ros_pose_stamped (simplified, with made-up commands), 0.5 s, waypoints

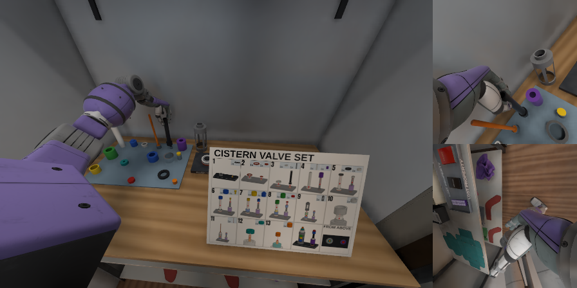R 140 -107 677, 11 99 -12, 17 -14 -97, 96, tips 15 -12 123, 21 106 124, 4 106 125, -13 107 122. L 525 614 996, 0 0 -100, -99 -14 0, 13, tips 15 -31 124, 24 -60 126, 6 -59 125, -10 -41 58. Base. Head 35 37. Camera 154 50 1337, 65 45 -61, 57 -82 0
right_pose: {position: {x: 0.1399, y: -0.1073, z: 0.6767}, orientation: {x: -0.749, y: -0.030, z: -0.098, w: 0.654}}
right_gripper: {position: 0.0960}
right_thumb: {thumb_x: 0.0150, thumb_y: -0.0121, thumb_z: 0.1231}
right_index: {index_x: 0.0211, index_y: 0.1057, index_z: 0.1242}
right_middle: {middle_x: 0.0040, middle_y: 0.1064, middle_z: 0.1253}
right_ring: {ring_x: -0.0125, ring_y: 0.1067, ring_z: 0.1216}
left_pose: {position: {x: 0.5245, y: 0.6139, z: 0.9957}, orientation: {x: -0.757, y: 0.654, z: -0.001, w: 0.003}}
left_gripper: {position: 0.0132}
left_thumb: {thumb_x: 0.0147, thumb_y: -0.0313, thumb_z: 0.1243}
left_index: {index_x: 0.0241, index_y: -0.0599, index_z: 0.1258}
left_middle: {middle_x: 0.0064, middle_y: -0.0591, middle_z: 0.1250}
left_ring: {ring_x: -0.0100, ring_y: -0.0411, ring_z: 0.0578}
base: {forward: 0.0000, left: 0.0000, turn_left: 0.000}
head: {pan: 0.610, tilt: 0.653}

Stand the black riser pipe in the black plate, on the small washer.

right_pose: {position: {x: 0.1401, y: -0.1072, z: 0.6766}, orientation: {x: -0.749, y: -0.030, z: -0.098, w: 0.654}}
right_thumb: {thumb_x: 0.0149, thumb_y: -0.0120, thumb_z: 0.1231}
right_index: {index_x: 0.0211, index_y: 0.1056, index_z: 0.1243}
right_middle: {middle_x: 0.0039, middle_y: 0.1063, middle_z: 0.1253}
right_ring: {ring_x: -0.0126, ring_y: 0.1067, ring_z: 0.1216}
left_pose: {position: {x: 0.5418, y: 0.5346, z: 1.0555}, orientation: {x: -0.797, y: 0.604, z: 0.000, w: 0.002}}
left_gripper: {position: 0.0000}
left_thumb: {thumb_x: 0.0169, thumb_y: -0.0444, thumb_z: 0.1209}
left_index: {index_x: 0.0221, index_y: -0.0520, index_z: 0.1228}
left_middle: {middle_x: 0.0062, middle_y: -0.0542, middle_z: 0.1230}
left_ring: {ring_x: -0.0100, ring_y: -0.0424, ring_z: 0.0557}
base: {forward: 0.0001, left: 0.0000, turn_left: 0.000}
